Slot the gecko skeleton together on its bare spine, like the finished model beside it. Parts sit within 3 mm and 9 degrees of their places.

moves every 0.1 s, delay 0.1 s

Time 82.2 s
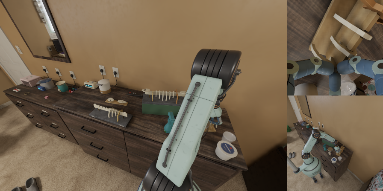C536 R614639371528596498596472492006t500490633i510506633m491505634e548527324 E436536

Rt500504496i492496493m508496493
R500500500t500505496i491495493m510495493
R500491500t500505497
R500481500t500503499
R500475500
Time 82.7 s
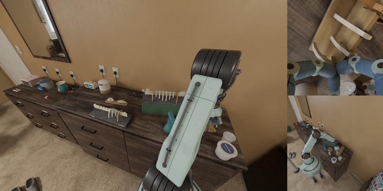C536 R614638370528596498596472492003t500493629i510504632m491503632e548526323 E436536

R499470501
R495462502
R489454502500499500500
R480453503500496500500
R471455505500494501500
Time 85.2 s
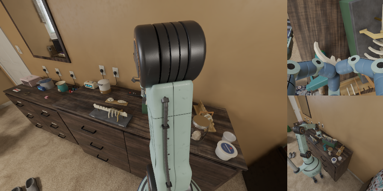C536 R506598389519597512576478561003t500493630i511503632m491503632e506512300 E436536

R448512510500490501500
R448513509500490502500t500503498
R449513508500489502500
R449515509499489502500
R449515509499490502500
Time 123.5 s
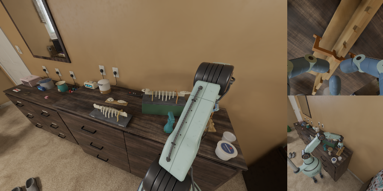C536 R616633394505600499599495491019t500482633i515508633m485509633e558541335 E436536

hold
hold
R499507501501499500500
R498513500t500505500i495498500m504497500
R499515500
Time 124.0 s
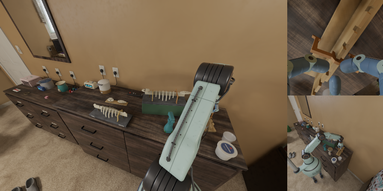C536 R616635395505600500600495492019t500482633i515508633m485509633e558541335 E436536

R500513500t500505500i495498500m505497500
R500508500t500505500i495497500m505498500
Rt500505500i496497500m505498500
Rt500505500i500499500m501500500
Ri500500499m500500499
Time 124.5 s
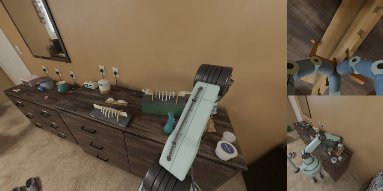C536 R616639395505600500600495492006t500490633i509506633m490505633e559542336 E436536

Rt500502498i495497497m505497497
Rt500501498i493497496m506496496
R501499500t500501498m507497496
R500491500t500502498
R500481500t500503498i492498495m508497495
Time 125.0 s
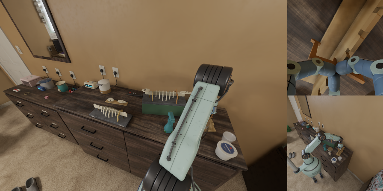C536 R616639394505600500600495492003t500492632i509504633m490504633e559542336 E436536

R500473500i491498494m509497494
R498469500t500503498m510497493
R491462500i489497493m511496493
R481457499500499500500t500504498i489497492m512496492
R468461498499495500500
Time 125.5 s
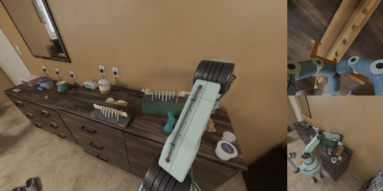C536 R614624394506600500600495492003t500493631i509504633m490504633e555537333 E436536

R458470497499491501500
R453475497499490501500i488497492
R451477496499490501500t500503498
R449478496499490501500
R449478497499491502500
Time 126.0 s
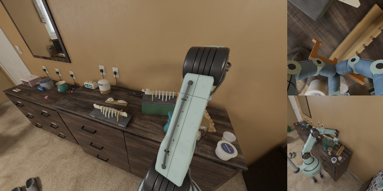C536 R592607393505600500600495507003t500493631i509504633m490504633e540525324 E436536

R449479497499491502500
R449481497499491501500
R448483496499491501500
R448485496499491502500m513497491
R448487496499491502500
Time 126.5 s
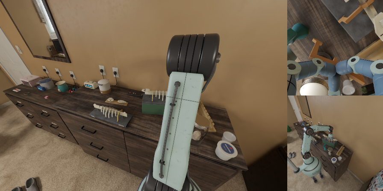C536 R564597391504600500597496524003t500493631i509504633m490504633e525517315 E436536

R447489496499490501500t500502499i488498492
R445491497500490501500
R445493496500491502500
R445496496499491502500
R445499496499490501500
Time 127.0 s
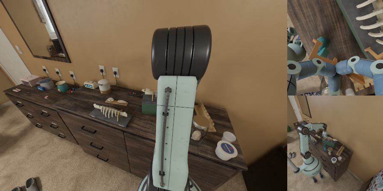C536 R534591389503600500591498541003t500493631i509504633m490504633e514513306 E436536

R445500498499490501500
R445502499499491502500
R445505501499491502500
R445506503500491502500
R445508505500491501500t500501500
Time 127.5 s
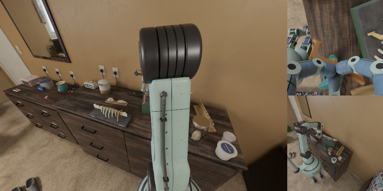C536 R504592388502600498582499557003t500493631i509504633m490504633e508513304 E436536

R446509507499490501500i487498492
R447511509499490502500
R447512511500490502500i487498491
R448513512500490502500
R449514513499490502500m513498491
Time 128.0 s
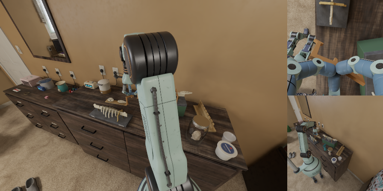C536 R475597392501600498570501571003t500493632i509504633m490504633e499517312 E436536

R449515514499491501500
R448516515500491501500
R448516514500490502500
R449516514500490502500m514498490
R450516515500491501500
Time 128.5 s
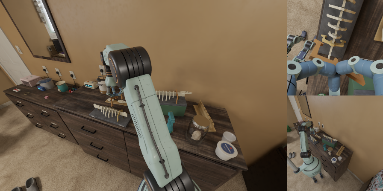C536 R447605399500600496556503583003t500493632i509504633m490505633e486528326 E436536

R449516515500491501500
R449516515500490502500
R452517514500490502500t500500501
R459524512500492501500
R467531509500494501500
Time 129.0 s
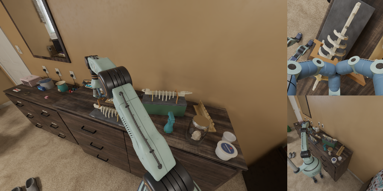C536 R419613407499600495540505592003t500493632i509504633m490505633e470549339 E436536

R481533505t500500499
R492531503
R498519501
Rt500505496i490495492m510495492
hold
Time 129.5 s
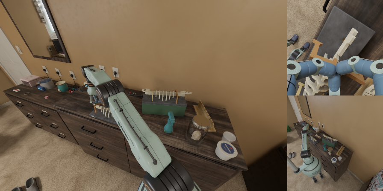C536 R409628409499600495535505594003t500493632i509504633m490504633e463563344 E436536

hold
R500502500501501500500m511497493
R500504500502501500500
R500506500m510497493
R500507500501500501500
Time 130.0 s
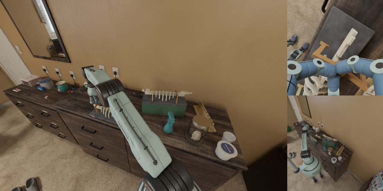C536 R409629409499600496536504593002t500494630i510503632m490503632e463561343 E436536

R500509500
R500509500
R500510500
R500511500
R500512500
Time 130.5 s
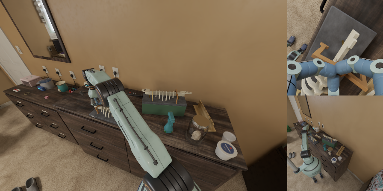C536 R409633409498600497536503593002t500494630i510503632m490503632e463561343 E436536

R500511500
R500510500
hold
Ri490497495m511498495
hold
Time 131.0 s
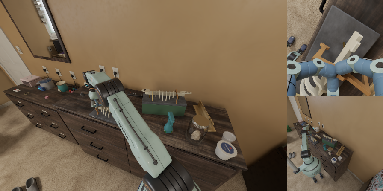C536 R409636409498600498536503593002t500494630i510502631m490502632e463561344 E436536

Ri489497494m511498494
R500504502t500504498i488496493m512498493
R500503502
R500501502
R500499501
R500498501
R500497501i488496492
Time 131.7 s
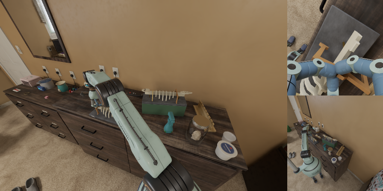C536 R409636409498600497536503593001t500494630i510502632m490502632e463561343 E436536

R500495501
R500495500m512497492
R500496500t500504497
R500496500
R500495500
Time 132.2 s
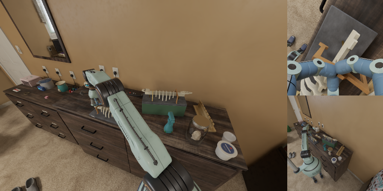C536 R410634409498600497536503593001t500494630i510502632m490502632e463561343 E436536

R500494500
R500493500
R500493500
R500496500
hold
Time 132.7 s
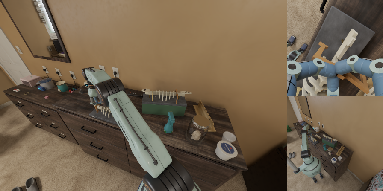C536 R409631409498600497536503593001t500494630i510502632m490502632e464560343 E436536

hold
R500500499496500501500
R500500498492499503500
R500501498491498504500
R500501498492498504500
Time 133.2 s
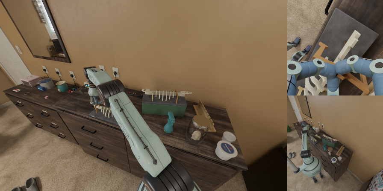C536 R409630409495599490535511593001t500494630i510502632m490502632e464563345 E436536

R499501499495499502500
hold
R500500500499500500500
hold
hold
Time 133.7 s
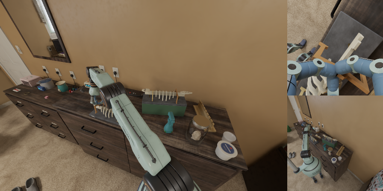C536 R409631408493598484533518593001t500494630i510502632m490502632e464568348 E436536

R500503500
R500505500
R500506500
R500506500
R500507499
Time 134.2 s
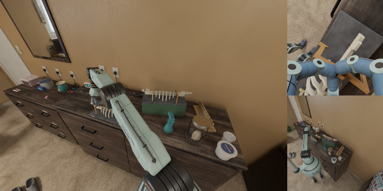C536 R409633408493598483533518593001t500494630i510502632m490502632e464568348 E436536

R500506499
R500504500
hold
hold
hold
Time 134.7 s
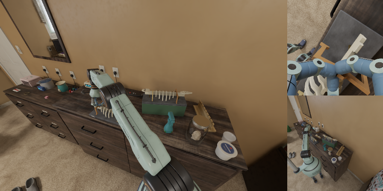C536 R409635408493598484533518593001t500494630i510502632m490502632e464568348 E436536

R500502501498500501500
R500503501496501501500
R500504501
R500505500
R500507500499500500500
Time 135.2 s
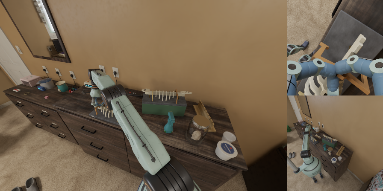C536 R409636408492598480534521592001t500494630i510502632m490502632e464572350 E436536

R500508500
R500507500
R499505500i488497492
hold
hold
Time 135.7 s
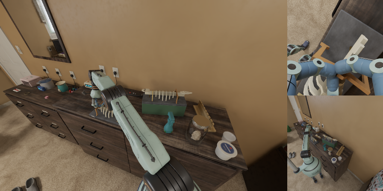C536 R409637408492598480534522592001t500494630i510502632m490502632e464573350 E436536

hold
R500502501
R500501501t500503498i491498495m509498495
R499500501t500501499i497499498m503499498
Rt500499500i501500500m499501500
Rt500497500i503502500m497502500
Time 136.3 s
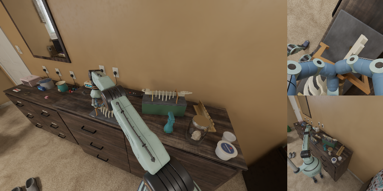C536 R409637408493598479534522592002t500494631i510502632m490502632e464573350 E436536

Rt500495500i505503500m495503500
Rt500491501i505505500m493506500
Rm494507501
Rt500495502i502504501m495508502
Rm496507502
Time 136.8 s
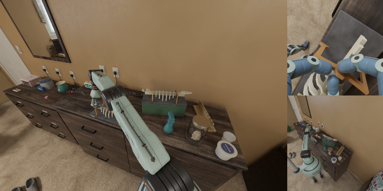C536 R409637408492598479534522592016t500485631i515506632m485506631e464573350 E436536

hold
R500499500t500499500m497505502
R500494500502500500500
R501489501505500499500m498502502
R502489505509500497500m502498501
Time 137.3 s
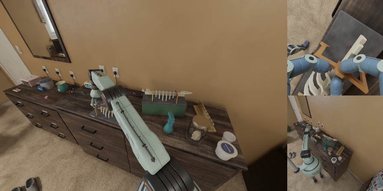C536 R409636408492598480534521592022t500483632i515508633m482513633e464572350 E436536

R504494509513500495500m503496500
R504498512516500494500m503496499
R504501511515500494500
R503505507510500496500
R501509504
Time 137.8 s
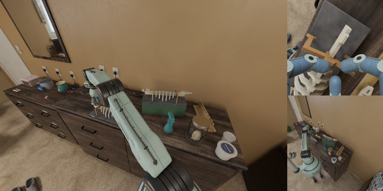C536 R411633413501600503535497594020t500482632i515509633m484509633e463561344 E436536

R500511502
R500512501
R500509500t500499501
hold
Rt500497504
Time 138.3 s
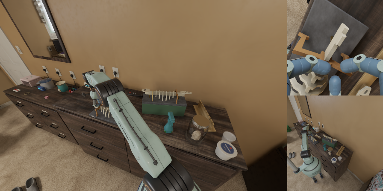C536 R411637415502600507535493594018t500484630i515509633m484509633e463561343 E436536

hold
Rt500496505
R500504500
Rt500495505
R500503500t500495505
R500493500
R500481500t500495505
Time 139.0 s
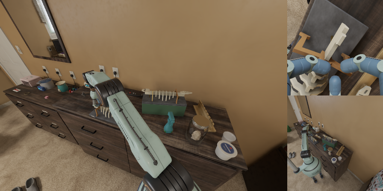C536 R411636415502600507535493594019t500483632i515509633m484509633e463561343 E436536

R500472500t500498501
R500472500t500502498
R500483500t500503497
R500495500
hold
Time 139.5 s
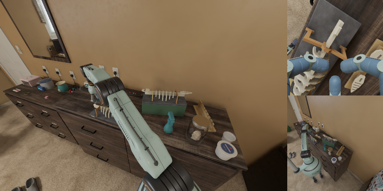C536 R412625414502600507535493594020t500482633i515509633m484509633e464559342 E436536

hold
B500500499
B505503493
B513507481
B523511466
B533515453
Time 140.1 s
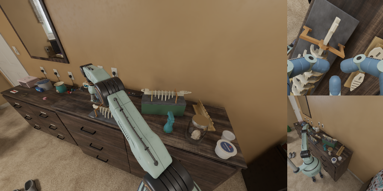C536 R411625414502600507535493594020t500482633i515509633m484509633e462559343 E436536

B541519443
B547522435
B551523429
B552523427
B552523426
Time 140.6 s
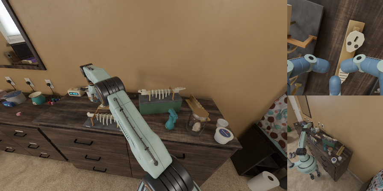C536 R412625415502600507535493594020t500482633i515509633m484509633e464559343 E436536

B549521430
B546520435
B540518443
B532515453
B523511466
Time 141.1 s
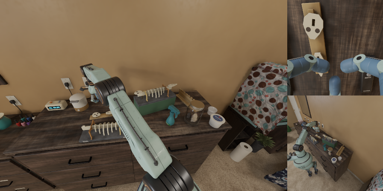C536 R412625414502600507535493594020t500482633i515509633m484509633e464559342 E436536

B514507480
hold
hold
hold
hold
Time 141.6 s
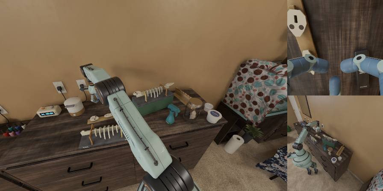C536 R412625414502600507535493594020t500482633i515509633m484509633e464559342 E436536

hold
hold
hold
hold
Rt500496504i503502504m497502504
Rt500481512i517510513m483510513
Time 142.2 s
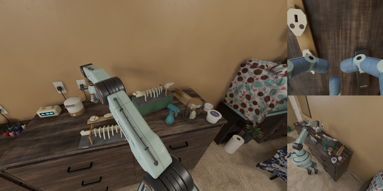C536 R412625414502600507535493594020t500482633i515509633m484509633e464559342 E436536

Rt500459516i538522516m463522516
Rt500446510i547527510m454527510
Rt500460502i539523501m461522501
Rt500475497
Rt500490497
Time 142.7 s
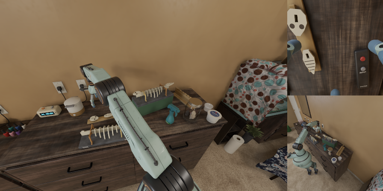C536 R412625414502600507535493594128t500428649i562536650m438536649e464559342 E436536

hold
Rt500501499i499499499m501499499
R502500499500504500500t500515500i490494500m510494500
R504500497500510500500t500514500
R505499496500514501500i491495499m510495499
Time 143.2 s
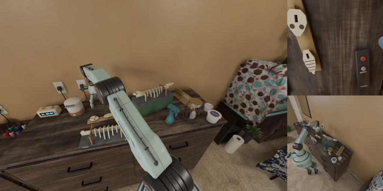C536 R412625414502600507537493593138t500423647i567539647m433538647e464558342 E436536

R505500495499516501500t500505499i491495499m509495499
R506500495499516501500t500504500i491495500m509495500
R506500496500516500500t500504500i490494500m511494500
R506500496500516500500t500506500i490494500m511494500
R505500496500516501500t500508500i490494500m510494500
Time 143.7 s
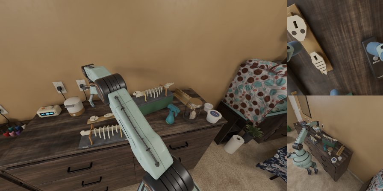C536 R415625412503600505564494577103t500437647i550529647m451529647e466553340 E436536

R505501496499516501500t500508500i490494500m510494500
R505501496499516500500t500508500i490494500m510494500
R505501496500515500500t500508500i490494500m510494500
R505501496500515501500t500508500i495498500m504498500
R505501497500516501500t500511500i495498500m504498500
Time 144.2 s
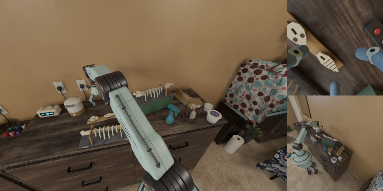C536 R418626410503600504582496557074t500448647i537521647m464521647e467551339 E436536

R505501497499516501500t500512500i497498500
R504501497499515501500t500502499i496497499m504497499
R504502496500516500500t500501500i499499500m501499500
R504502496500516500500t500503499i496498499m504498499
R504502496499515500500t500510499i490495498m509495498
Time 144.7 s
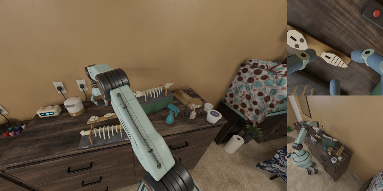C536 R420627408502600502595498530060t500458646i531518646m469518646e469548338 E436536

R504502497499515501500t500501500i501500500m499500500
R504503498500516501500t500500501i503502501m497502501
R504503497500516500500
R503503497500516500500
R504503497500516501500
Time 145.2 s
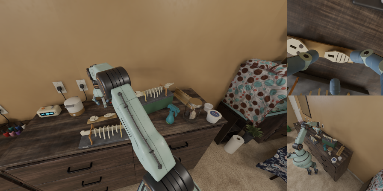C536 R422628406501600501600499501056t500463647i530518647m469518646e470546337 E436536

R505504497499515501500
R508513494499511500500
R511524491
R510530492
R506531496
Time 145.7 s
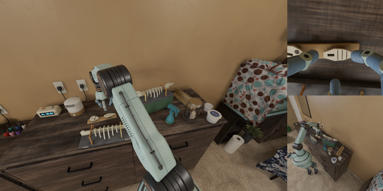C536 R426634403501600500598499479057t500463647i531518647m469518647e472544336 E436536

R502523498
hold
R500501500
hold
hold
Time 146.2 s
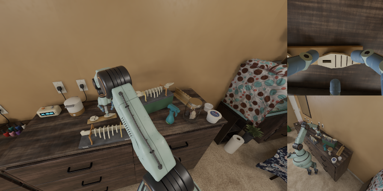C536 R427643402501600500598499479057t500463647i531518647m469518647e471545337 E436536

R501506499
R503514496501500501500
R503517496
R501515498
R500511500
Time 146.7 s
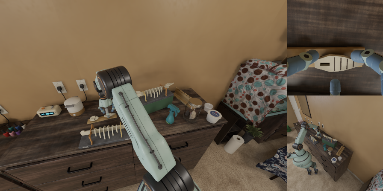C536 R428648401500600501598501479057t500463647i531518647m469518647e471545337 E436536

hold
hold
Rt500503500i498498500m502499500
Rt500505500i496497500m504497500
Rt500505500i496497500
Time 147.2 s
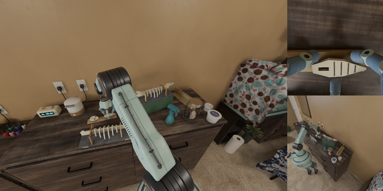C536 R428651401500600501598500479054t500465647i530517647m470518647e471547338 E436536

Rt500505500i495498500m504498500
Rt500505500i495498500m504498500
Rt500505500i495498500m504498500
Rt500505500i496497500m504498500
Rt500505500i495497500m501500500
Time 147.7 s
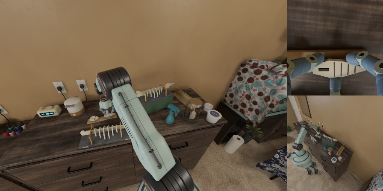C536 R428651401500600501598500479040t500472647i524514647m475515647e471547338 E436536

Rt500502499i497498499m503498499
Rt500505498i493497497m508495497
Rt500507496i490495495m513491494
Rt500508497i490496496
Ri491498497m513492495
